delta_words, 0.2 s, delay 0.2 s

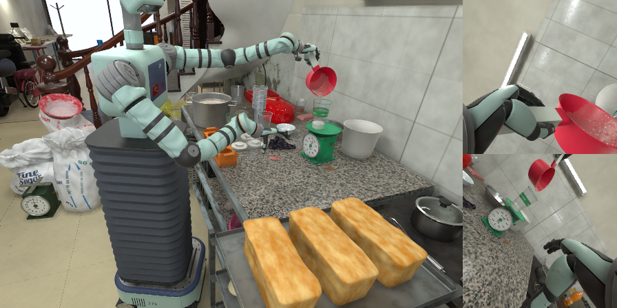R 210 505 1037, 46 89 2, 84 -44 31, 81, tips 13 -23 96, 18 101 97, 3 101 98. L 414 198 1385, 44 78 44, -80 56 -19, 27, tips 13 -19 105, 17 -58 106, 3 -58 106. Base. Camera 731, 1 47 88, 100 -3 0

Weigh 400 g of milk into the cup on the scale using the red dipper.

Rt501500501i500500499 L right 0 tipaway 0 close 15t501481495i500513496m500506497 B500500500
